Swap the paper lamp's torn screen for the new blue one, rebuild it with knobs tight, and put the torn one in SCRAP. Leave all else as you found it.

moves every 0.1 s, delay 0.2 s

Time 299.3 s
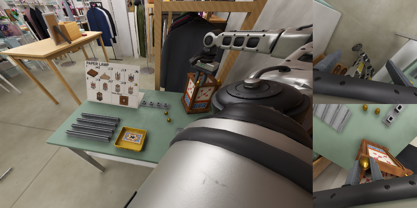C545 R563586370500600500453500588024e601521310 L401566184500600500480500598110e429538122 E450545

R500501500500555500500e500500500
R500501500500556500500
R499501500500556500500
R500501500500555500500
R500501500500555500500
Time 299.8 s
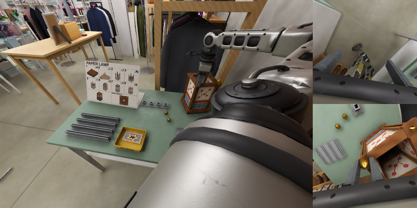C545 R563586370500600500560500580024e601519310 L401566184500600500480500598110e429538122 E450545

R500501500500556500500e500500500
R500501500500556500500
R500501500500555500500
R500501500500555500500
R500501500499556500500
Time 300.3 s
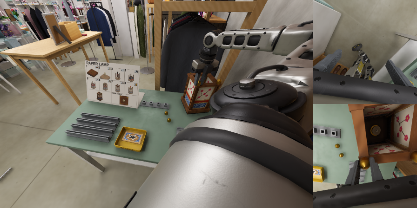C545 R563586370500600500600500501024e600518310 L401566184500600500480500598110e429538122 E450545

R500501500500556500500
R500501500500556500500
R500501500500556500500e500500500
R500501500500552500500
R500501500500533500500
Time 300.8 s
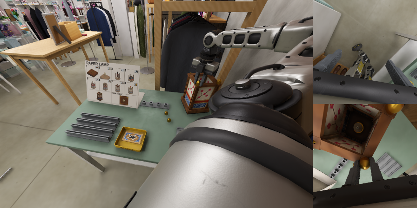C545 R563586370500600500552500415024e600516310 L401566184500600500480500598110e429538123 E450545

R500501500500513500500
hold
hold
R501501500500511500500
R501501500500520500500
